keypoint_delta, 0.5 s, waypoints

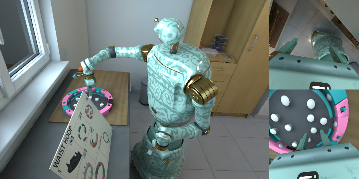R -256 684 971, 0 100 0, -44 0 90, 41. L 204 843 581, 0 100 0, -45 0 89, 110. Base. Camera 1533, 5 54 84, 100 -8 0

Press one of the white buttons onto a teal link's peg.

R502537500498501498498501498 L500500500 B500500500
